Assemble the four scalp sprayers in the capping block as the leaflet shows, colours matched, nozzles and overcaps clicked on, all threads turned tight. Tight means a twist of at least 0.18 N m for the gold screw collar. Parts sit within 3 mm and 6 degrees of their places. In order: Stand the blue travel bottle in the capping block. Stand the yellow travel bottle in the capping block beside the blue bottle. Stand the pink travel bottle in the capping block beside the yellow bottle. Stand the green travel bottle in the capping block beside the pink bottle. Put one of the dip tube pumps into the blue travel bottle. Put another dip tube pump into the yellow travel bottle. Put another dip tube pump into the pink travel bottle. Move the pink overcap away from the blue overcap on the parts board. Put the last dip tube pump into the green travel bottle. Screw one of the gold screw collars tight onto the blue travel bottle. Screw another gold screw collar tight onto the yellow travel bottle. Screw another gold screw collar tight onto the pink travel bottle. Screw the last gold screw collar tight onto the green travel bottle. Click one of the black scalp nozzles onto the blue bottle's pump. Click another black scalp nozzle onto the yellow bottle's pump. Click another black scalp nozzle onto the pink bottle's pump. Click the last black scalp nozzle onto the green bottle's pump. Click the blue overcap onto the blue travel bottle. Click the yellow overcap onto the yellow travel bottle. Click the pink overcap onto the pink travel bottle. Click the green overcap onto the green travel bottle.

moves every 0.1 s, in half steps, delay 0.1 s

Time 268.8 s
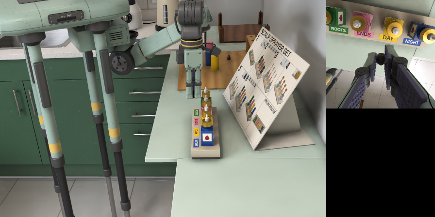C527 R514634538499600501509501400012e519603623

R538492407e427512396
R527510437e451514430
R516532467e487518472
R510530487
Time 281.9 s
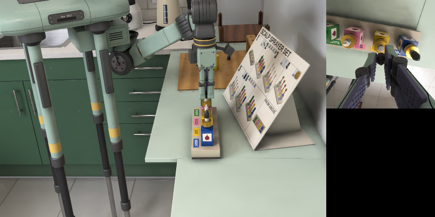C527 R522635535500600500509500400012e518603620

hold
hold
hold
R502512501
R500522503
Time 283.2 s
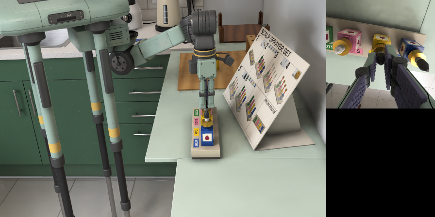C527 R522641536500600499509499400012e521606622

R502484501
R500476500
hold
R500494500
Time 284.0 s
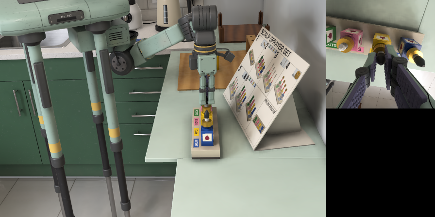C527 R522638536500600500509500400012e519604622

R500510500
R500518500
R502522501
R500520500500500500518
R500514500
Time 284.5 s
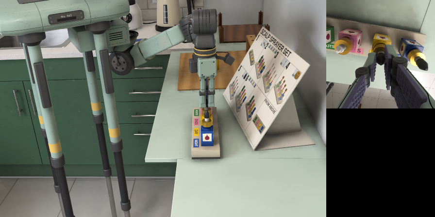C527 R522641536500600500509500400012e520606622

hold
hold
hold
hold
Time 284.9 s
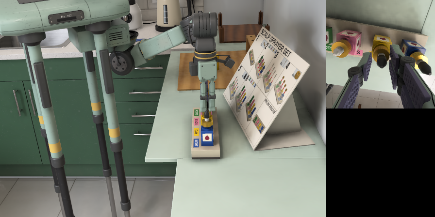C527 R522643536500600500509500400030e521607623

hold
hold
R500472500
R499444504e481472495
R498424522e483462509
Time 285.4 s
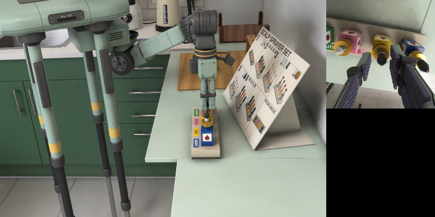C527 R522637536500600500509500400030e519604622

R501426544e494464531
R504448575e512472566
R504480595e525484594
R504504608e531494609
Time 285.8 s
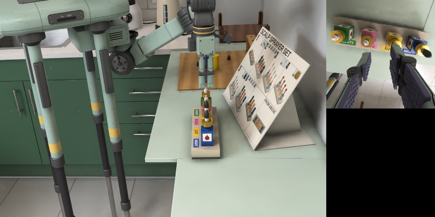C527 R523627550500600499509499400030e521598635

R504514611e529502612
R503520612e523508613
R503520609e516512609
R503518612e508516609
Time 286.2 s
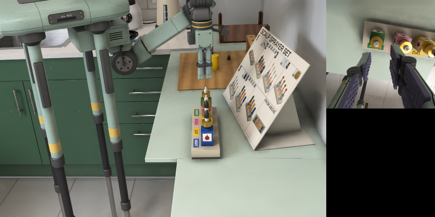C527 R523629570501600499509499400030e525599652

R504518611e502520607
R503520612e497522607
R503518612
R503518612
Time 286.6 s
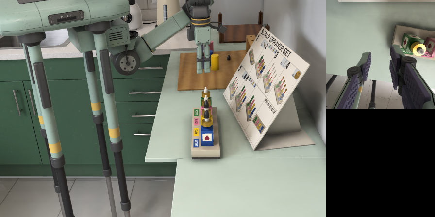C527 R524633596501600499509499400030e525604681

R505520613e480536602
R505520613e469532603
R502518614e447514609
R501518611e438510604
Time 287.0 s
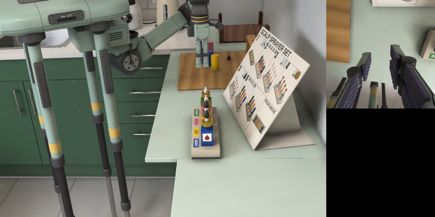C527 R525637619500600499509499400030e518610703

R503518612e425504601
R503518609e423512594
R503518612e411510590
R503518612e400504581
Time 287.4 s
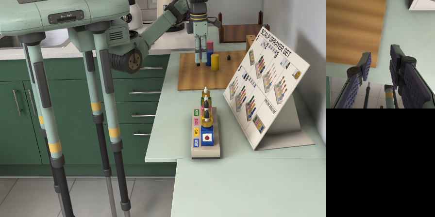C527 R525641643500600499509499400030e502612724

R504516611e396500570
R504518611e393500561
R504518611e401510551
R503518612e400508543
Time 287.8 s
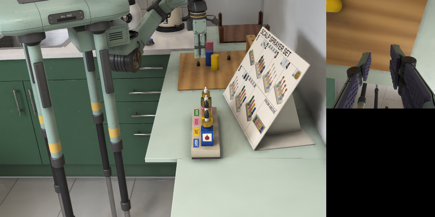C527 R526645666500600499509499400030e480614737

R503516609e401500531
R503516612e405500524
R504516608e414500516
R505518606e423500510
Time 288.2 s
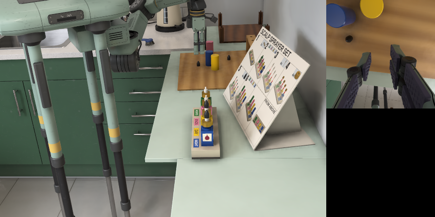C527 R527648689500600499509499400030e460615743

R503516597e441510510
R500510561
hold
hold
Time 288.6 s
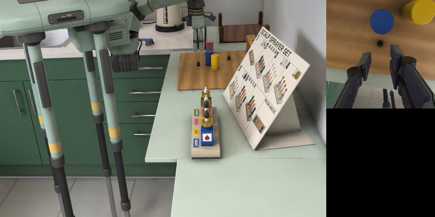C527 R527651702500600499509499400030e452616745

hold
hold
hold
R500520500
R500542500
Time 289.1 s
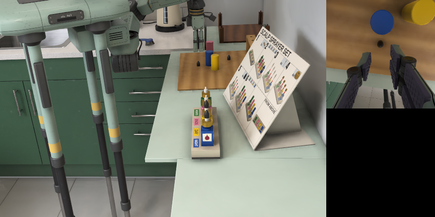C527 R527650702500600500509500400030e452616745

R500558500e494526508
R500562500e494526508
R500554500e495522506
R500544500
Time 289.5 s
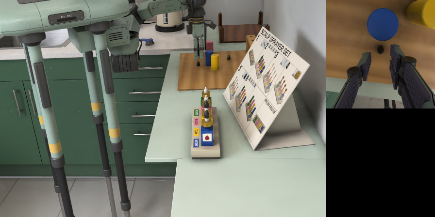C527 R527663702500600500509500400030e451623747

R500534500
R500524500
R500512500
R500504500
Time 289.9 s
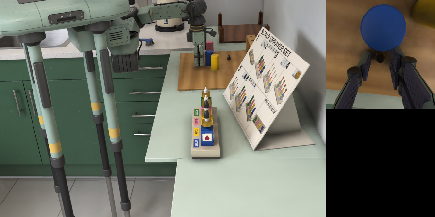C527 R527669702500600500509500400030e451626747

hold
R500500500500500500470
hold
hold
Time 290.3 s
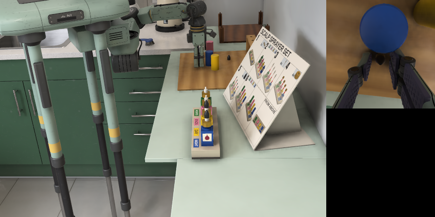C527 R527669702500600500509500400022e451626747

hold
hold
hold
hold
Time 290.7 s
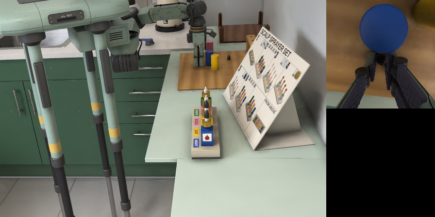C527 R527669702500600500509500400013e451626747

hold
hold
hold
R500474490
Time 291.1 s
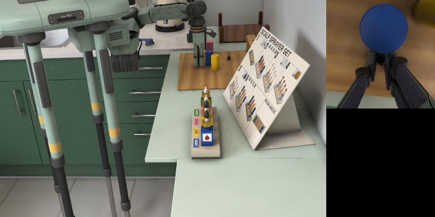C527 R527669702500600500509500400012e451626747

R499452476
R499450443e528456487
R500462410e548450482
R498470393e560450476
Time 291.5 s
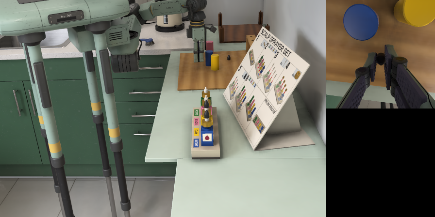C527 R527660691500600500509500400012e457618745

R497472388e565452473
R497472391e566450465
R497472391e580466464
R497472388e592480461
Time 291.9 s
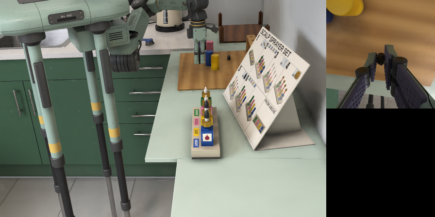C527 R526654668500600501509501400012e472608738

R498472386e602490455
R499472389e599488446
R499472389e598490437
R497472391e597492429
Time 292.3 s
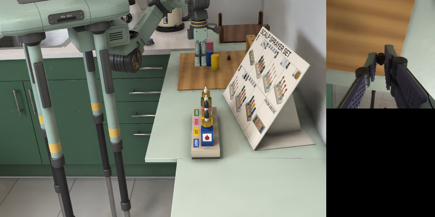C527 R526648644500600500509500400012e493605726

R497472391e600500419
R497472391e588494411
R497472388e584496401
R498470386e566486397
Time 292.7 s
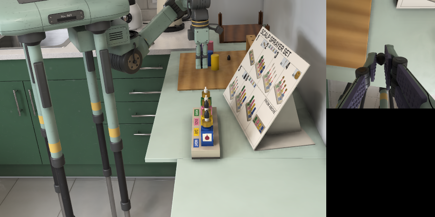C527 R525642622500600501509501400012e512603708

R499472389e559490394
R497472391e552494393
R497472391e540492391
R499472389e538500385
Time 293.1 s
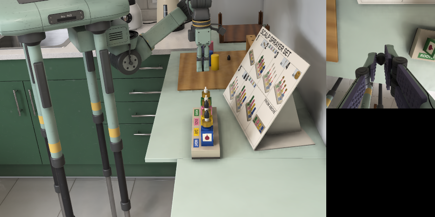C527 R525636598499600501509501400012e523601684

R499472389e527500386
R500474390e510488388
R497472391e494480391
R499472392e488482393
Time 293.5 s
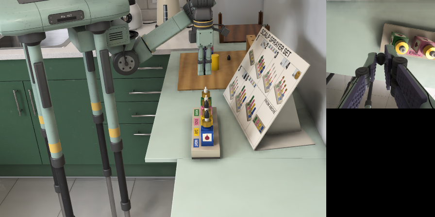C527 R524630575499600501509501400012e525599660

R499476392e483486392
R499500402e486498408
R499528420e493512431
R503548454e505522468
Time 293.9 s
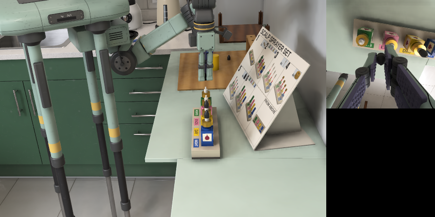C527 R523630554499600501509501400012e523599639

R504550482e511522496
R503534500
R502514501
hold
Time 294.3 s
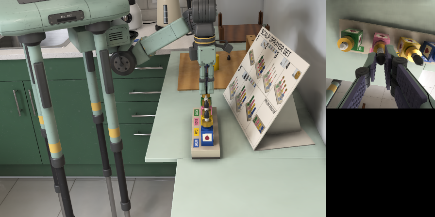C527 R524637552500600500509500400012e524602639

hold
R500510503
R500520503
R500524503
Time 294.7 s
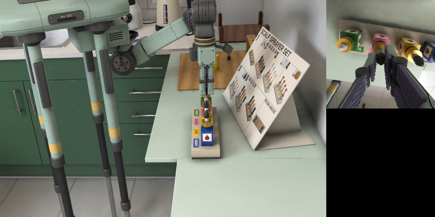C527 R524638552500600500509500400012e524602639

R500520503
R500520500
R501524498
hold
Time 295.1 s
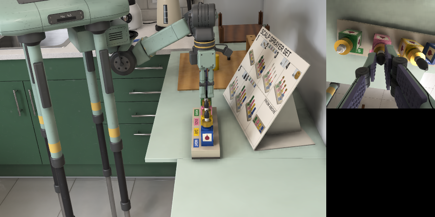C527 R524641553500600500509500400012e526604640

R502512501
R502504501
R500492500
R500484500e492486497
R500478500
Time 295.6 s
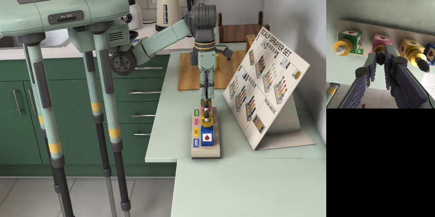C527 R524640553500600500509500400012e525603640

R500484500
hold
R500498500
hold
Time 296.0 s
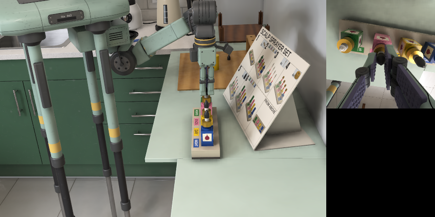C527 R524638553500600500509500400012e525602639

R500500500
R500508500
R500518500
R500522500
R500522500500500500518
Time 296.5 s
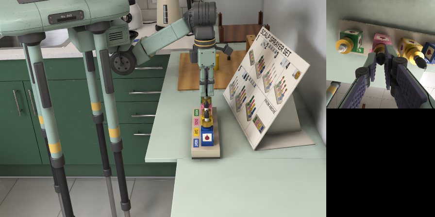C527 R524640553500600500509500400012e526604640

R500514500
hold
hold
hold
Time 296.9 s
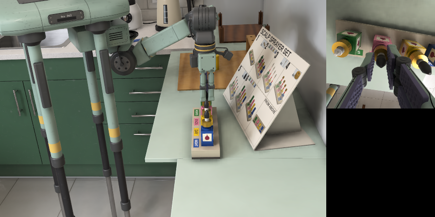C527 R524643553500600500509500400027e526605640

hold
hold
hold
R500472500
R501442506e484472498
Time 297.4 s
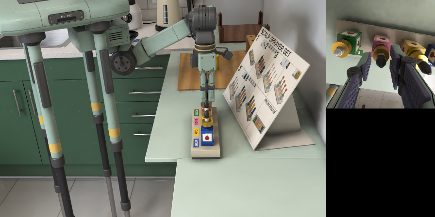C527 R524641553500600500509500400030e526604640

R503424522500498500500e481464511
R511428544e486466530
R518454573500496500500e500480561
R524482595500496500500e510494590
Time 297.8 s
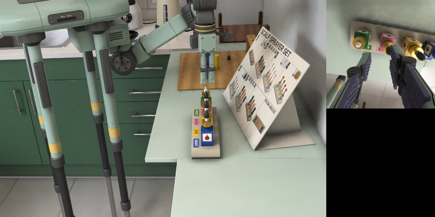C527 R526627561500600500511500401030e523598646

R528504609502496501500e514506605
R528514609502496501500e509512604
R529520612502494501500e504518608
R527520611502494501500e498522606
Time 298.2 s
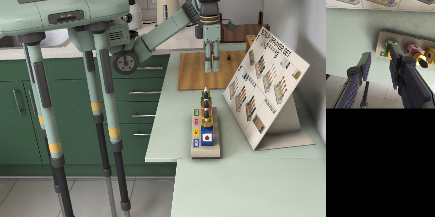C527 R532629584500600499514499401030e525600669

R527518608502494501500e493524599
R527518611e487528600
R527520611502496501500e483530596
R528520609502494501500e478530592
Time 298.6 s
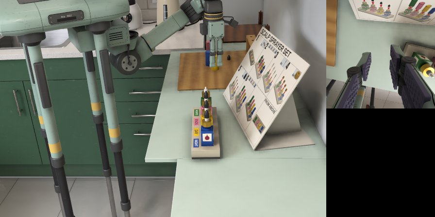C527 R537633607500600499518499402030e523605690

R528518609502494501500e475534590
R526518610502496501500e467530586
R527518611502496501500e447508586
R527518608503494500500e442504579
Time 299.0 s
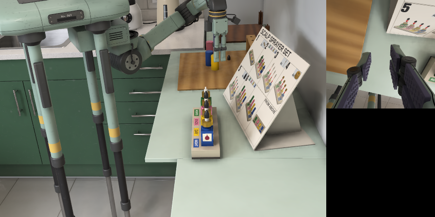C527 R542636627500600499521499402030e518610704

R525518607501494498500e439504574
R527518608500496500500e435502569
R527518611502496501500e442510561
R527518611502494501500e441506552
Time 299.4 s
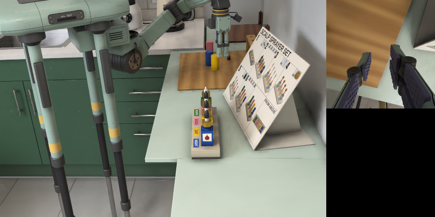C527 R548640653500600499525500403030e502612723

R527518608501494498500e438500546
R528516609501494498500e445506541
R526516605e455512534
R528518609500496500500e450498527
